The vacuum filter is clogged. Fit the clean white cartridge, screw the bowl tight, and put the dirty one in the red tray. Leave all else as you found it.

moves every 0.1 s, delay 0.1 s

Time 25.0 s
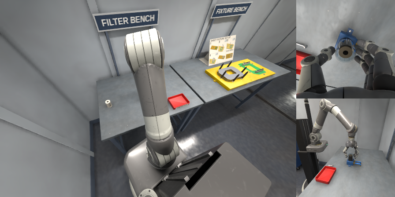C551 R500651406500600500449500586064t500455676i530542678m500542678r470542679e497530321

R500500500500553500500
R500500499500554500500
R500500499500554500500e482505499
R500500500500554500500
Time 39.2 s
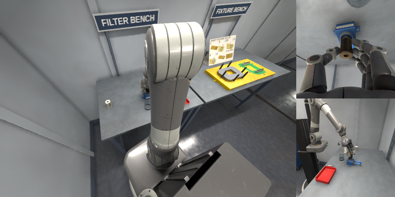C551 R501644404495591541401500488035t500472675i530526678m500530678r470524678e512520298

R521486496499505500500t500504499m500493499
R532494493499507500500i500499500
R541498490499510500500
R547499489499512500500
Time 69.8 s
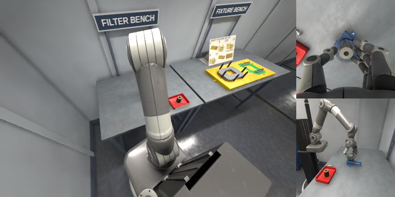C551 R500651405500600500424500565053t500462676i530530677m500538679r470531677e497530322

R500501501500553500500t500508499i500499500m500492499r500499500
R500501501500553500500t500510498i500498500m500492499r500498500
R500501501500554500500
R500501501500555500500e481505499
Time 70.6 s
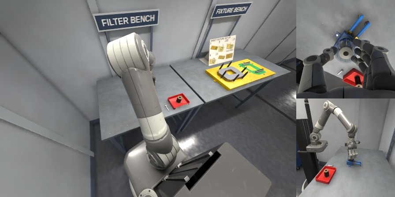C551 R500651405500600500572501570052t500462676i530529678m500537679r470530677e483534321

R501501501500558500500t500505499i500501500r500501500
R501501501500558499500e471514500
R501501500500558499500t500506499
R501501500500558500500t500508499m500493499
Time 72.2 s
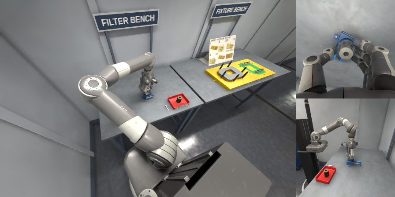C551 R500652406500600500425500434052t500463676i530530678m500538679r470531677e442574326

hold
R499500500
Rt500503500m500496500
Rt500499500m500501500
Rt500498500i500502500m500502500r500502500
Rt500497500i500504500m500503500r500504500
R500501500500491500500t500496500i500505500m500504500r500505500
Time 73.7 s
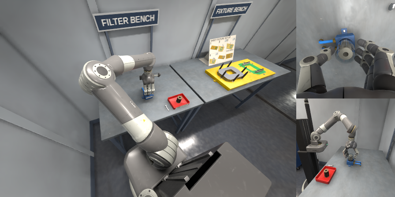C551 R500652406500600499539500408065t500455675i530542678m500543678r470542678e459550322

R500499500501447500500
R500500500501446500500
R500500499500446500500
R500499500500446500500
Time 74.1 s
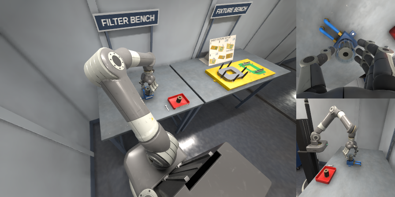C551 R500652406500600500594500466064t500455675i530542678m500543678r470542678e471540321

R500499500500446500500
R500499500500446500500
R500500500500446500500
R500500500500447500500
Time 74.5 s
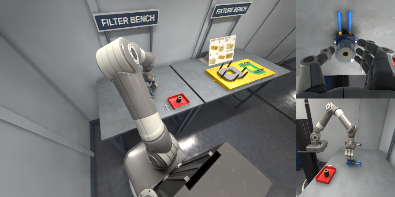C551 R500652406500600500593500538064t500455675i530542678m500543678r470542678e480535321

R500500500500447500500
R500499500500446500500
R501500500500446500500
R500500499500446500500e513497502
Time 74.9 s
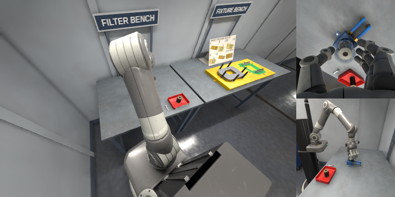C551 R500652406500600500525499597064t500455675i530542678m500543678r470542678e491532321

R500500500500446500500
R500500500500446500500
R501500500499446500500
R500499500499447500500
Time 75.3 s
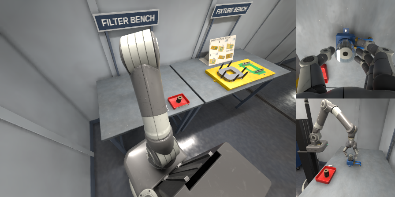C551 R500652406500600500445500583064t500455675i530542678m500543678r470542678e497530322

R499499500500448500500
R500500500500449500500
R501501500500449500500
R500500500500449500500
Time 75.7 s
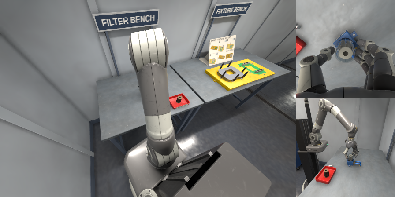C551 R500652406500600500402500519064t500455675i530542678m500543678r470542678e502530322

R500500500500448500500
R500500500500451500500
R500500500500458500500
R500499500500468500500
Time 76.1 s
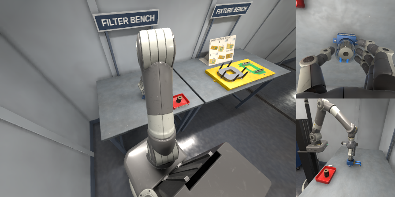C551 R500652405500600500416500446064t500455675i530542678m500543678r470542678e507529323

R500499500500484501500
R500500500
hold
hold
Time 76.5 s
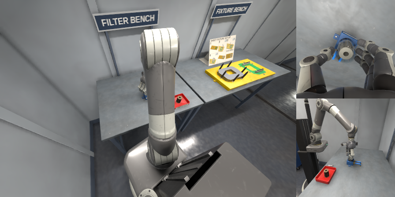C551 R500652405499600500430500429064t500455675i530542678m500543678r470542678e508529323

Rt500505500i500495500m500495500r500496500
hold
Rm500495500r500496501
Rt500504500i500495500m500495500r500496500
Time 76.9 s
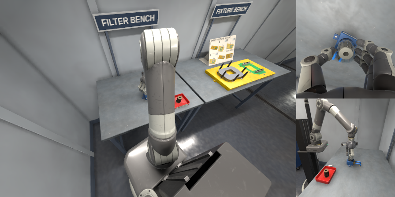C551 R500652405499600500429500429057t500458675i530538678m500539678r470539678e508529323

Rt500504500i500495500m500500499r500496500
Rt500504500m500501500r500495500
Rt500500501i500495500r500495500
Ri500496500r500495500
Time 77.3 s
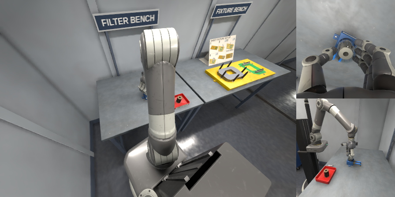C551 R500652405499600500429500429055t500461676i530533678m500539678r470534678e508529323

Ri500496500r500495500
Rt500499500i500496500r500495500
Ri500496500r500496500
Ri500496500r500496500
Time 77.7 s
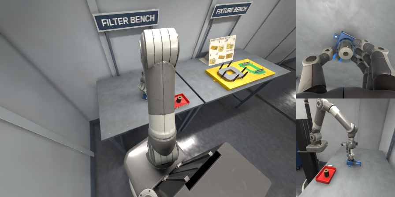C551 R500652405499600500429500429056t500460676i530528678m500540678r470528678e508529323

Ri500496500r500496500
Ri500496500r500496500
Ri500496500r500496500
Ri500496500r500496500
Ri500496500r500495500
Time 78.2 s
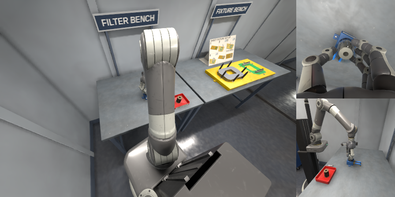C551 R500652405499600500429499429057t500459676i530523678m500539678r470522678e508529323

Rt500504500i500499500m500498500r500499500
Rt500516497i500494498m500492499r500494498
Rt500527492i500488495m500486497r500488495
R500500500500505499500t500531489i500485494m500484496r500485494
R500500500500518499500m500484496r500485494e492500499
R500500500500531500500t500530490i500483495m500482496r500483495
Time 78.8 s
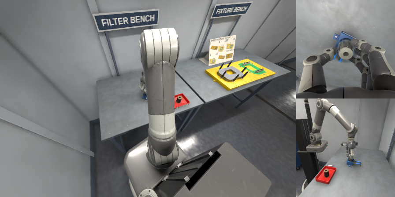C551 R500652405500600500425500434050t500464675i530522677m500537678r470521677e506529323

R500499500500542500500
R500499500500549500500
R500500500500552499500
R499500500500553499500
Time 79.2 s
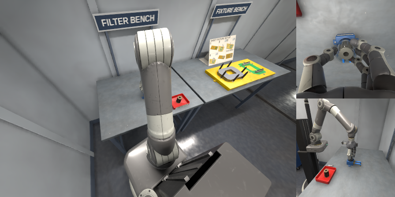C551 R500652405499600500400499494050t500464675i530521678m500537678r470521678e502530322

R500500500500553500500
R500500501500554500500
R500500501500554499500
R500500501500553499500e484503498
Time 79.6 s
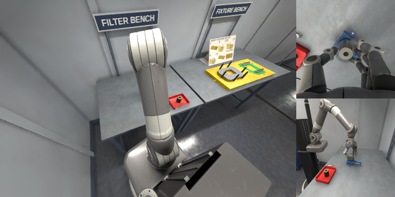C551 R500652405499600500428500569050t500463676i530521678m500537678r470520678e498530322

R500500501500553500500
R500500501500553500500
R500500501500554500500
R500500501500555500500
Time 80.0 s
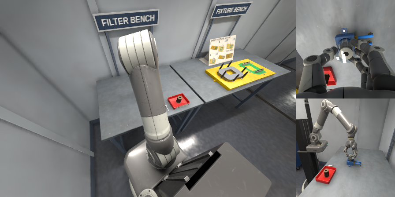C551 R500652405500600500501500600050t500463676i530521678m500537678r470520678e491531321

R500500501500556500500e479507500
R500500501500556500500
R500500501500556500500
R501500501500556500500
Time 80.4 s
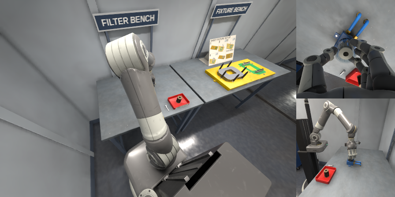C551 R500652405500600500576500565050t500463676i530521678m500537678r470520678e482534321

R501500501500556500500
R501500501500556500500
R501500501500556500500
R501500501500556500500e469519502
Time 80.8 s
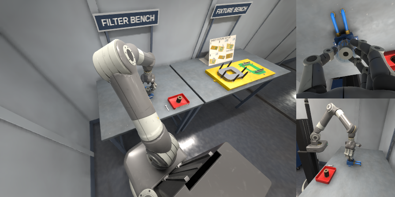C551 R500652405500600500599500485050t500463676i530521678m500537678r470520678e472540321

R501500501500556500500
R501500501500556500500
R501500500500556500500
R501500500500556500500
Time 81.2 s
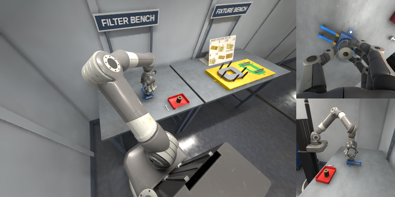C551 R500652405500600500553500415050t500463676i530521678m500537678r470520678e458550322

R501500500500549500500
R501500500501540500500
R501500500501533500500
R501500500500529500500
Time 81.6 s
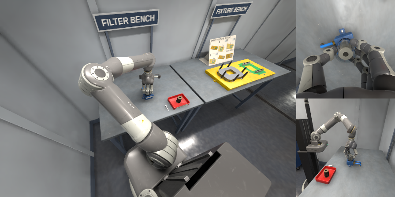C551 R500652405500600500488500401050t500463676i530519678m500537678r470521678e449560323

R500500500500527500500t500531489i500489495r500481493
R498500500500524500500i500492496r500478491
R498500501500516500500i500496497r500477491
R497499501500508500500
